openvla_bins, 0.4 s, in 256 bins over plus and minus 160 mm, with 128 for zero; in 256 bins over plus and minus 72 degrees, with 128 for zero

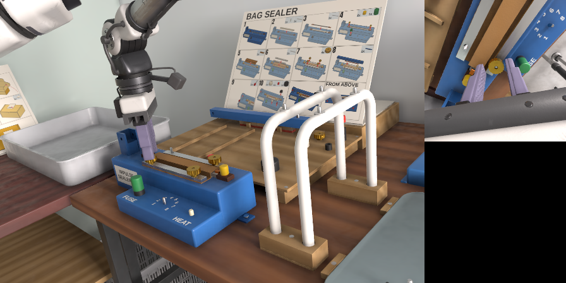R -125 17 785, 15 93 33, 0 34 -94, 32. Base. Camera 328, -15 -93 -33

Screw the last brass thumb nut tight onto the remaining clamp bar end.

182 105 137 121 84 112 107 128 128 128
